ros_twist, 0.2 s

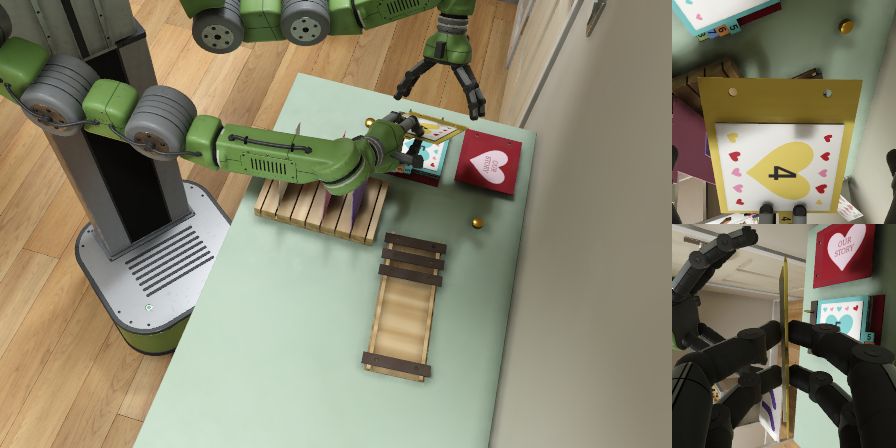R 506 413 258, -20 86 -46, 39 -37 -85, 0, tips 18 -6 146, 18 8 145, -18 8 146, -18 -7 146. L 468 529 231, 39 -36 -85, 90 34 27, 126, tips 18 86 140, 18 -86 139, -18 -86 140, -18 86 140. Base. Camera 1019 -223 1219, -38 35 -85, 60 80 6

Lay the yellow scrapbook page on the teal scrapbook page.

right_twist: {linear: {x: -0.004, y: 0.001, z: -0.005}, angular: {x: 0.00, y: 0.00, z: 0.00}}
right_gripper: {position: 0.000}
right_thumb: {thumb_x: 0.000, thumb_y: 0.000, thumb_z: 0.000}
right_index: {index_x: 0.000, index_y: 0.000, index_z: 0.000}
right_middle: {middle_x: 0.000, middle_y: 0.000, middle_z: 0.000}
right_ring: {ring_x: 0.000, ring_y: 0.000, ring_z: 0.000}
left_twist: {linear: {x: 0.000, y: 0.000, z: 0.000}, angular: {x: 0.00, y: 0.00, z: 0.00}}
left_gripper: {position: 0.126}
left_thumb: {thumb_x: 0.000, thumb_y: 0.000, thumb_z: 0.000}
left_index: {index_x: 0.000, index_y: 0.000, index_z: 0.000}
left_middle: {middle_x: 0.000, middle_y: 0.000, middle_z: 0.000}
left_ring: {ring_x: 0.000, ring_y: 0.000, ring_z: 0.000}
cmd_vel: {linear: {x: 0.000, y: 0.000}, angular: {z: 0.00}}
